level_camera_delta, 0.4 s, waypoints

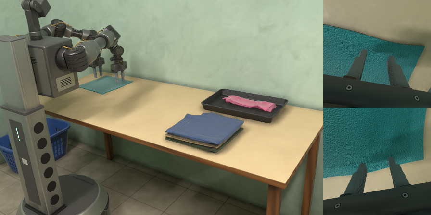R -330 756 2279, 0 100 -1, 63 1 78, 42. L -504 756 2420, 0 100 0, 63 0 78, 40. Base. Camera 797, -2 39 92, 100 6 0

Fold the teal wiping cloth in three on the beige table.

R500517502500500500500 L501516501500500500500 B500500500
